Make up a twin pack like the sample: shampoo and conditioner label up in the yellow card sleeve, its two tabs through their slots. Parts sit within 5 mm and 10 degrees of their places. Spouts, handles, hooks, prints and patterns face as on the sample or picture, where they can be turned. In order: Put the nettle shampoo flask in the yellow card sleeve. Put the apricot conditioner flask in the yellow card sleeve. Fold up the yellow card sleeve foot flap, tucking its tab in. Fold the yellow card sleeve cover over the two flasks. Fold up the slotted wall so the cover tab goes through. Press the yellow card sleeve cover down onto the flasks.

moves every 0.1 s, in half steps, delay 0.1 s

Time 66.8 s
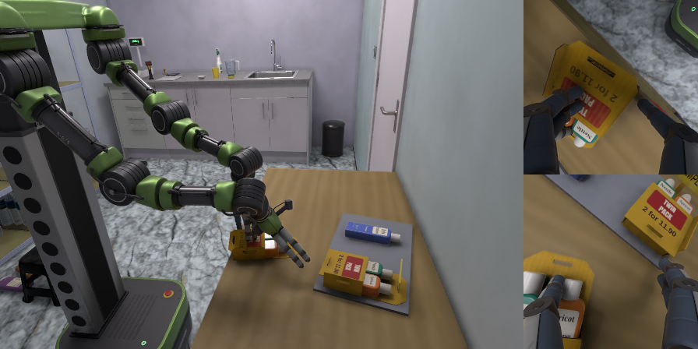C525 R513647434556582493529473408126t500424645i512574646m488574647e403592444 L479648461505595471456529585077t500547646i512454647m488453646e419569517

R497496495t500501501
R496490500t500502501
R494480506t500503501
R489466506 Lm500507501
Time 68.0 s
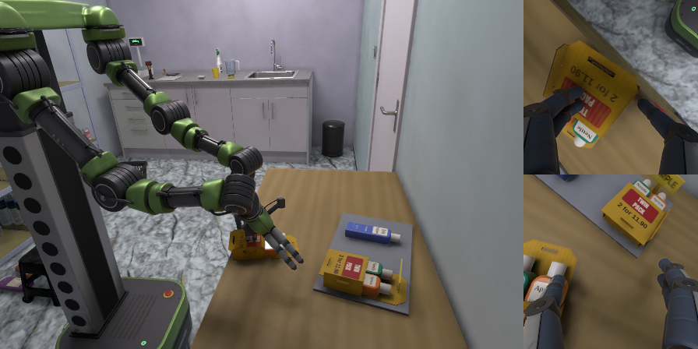C525 R508639424556582493529473408126t500425646i512574646m488574647e400594440 L479648461505595471456529585076t500547646i512454647m488454647e419569517

R488530482
R492522493
hold
hold
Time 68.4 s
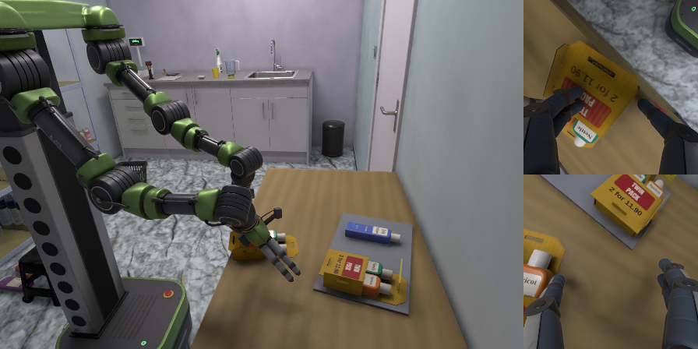C525 R505644418556583493529473408126t500425646i512574646m488574647e399595438 L479648461505595471456529585076t500547646i512454647m488454647e419569517

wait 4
R499498503
R500498504
hold
hold
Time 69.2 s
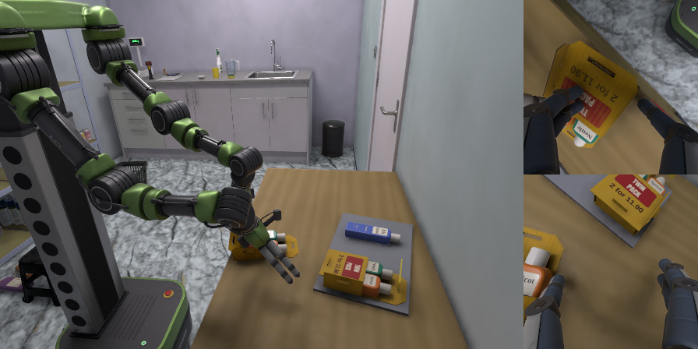C525 R505644418556583493529473408126t500425646i512574646m488574647e398595438 L479648461505595471456529585076t500547646i512454647m488454647e419569517

hold
hold
R498488492 L491496509500500500500
R498476483499500498500 L488486511497500499500
R496466475 L487476514496502497500m500506500
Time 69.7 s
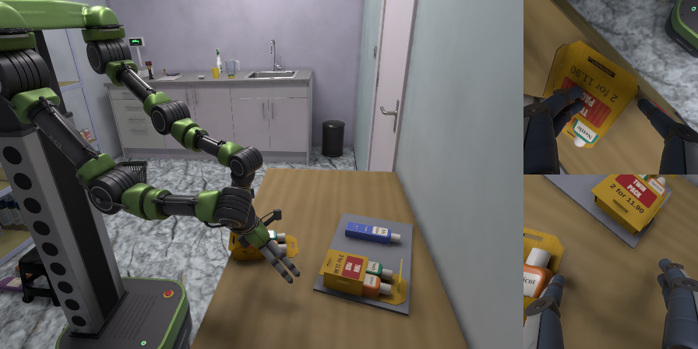C525 R505644418556583493529473408126t500425646i512574646m488574647e398595438 L479648461505595470456529585076t500547646i512454647m488454647e419569517

R494464476 L489468513495502496500
R495472482501500497500 L492472511m500497500
L493482508m500495500
hold
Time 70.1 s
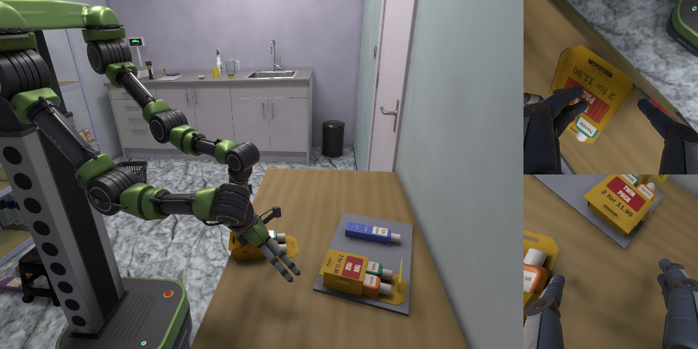C525 R505640415557582493528472408126t500425646i512574646m488574647e398594436 L478645463507595469458531585074t500547646i512454647m488459647e415578521

hold
hold
hold
hold
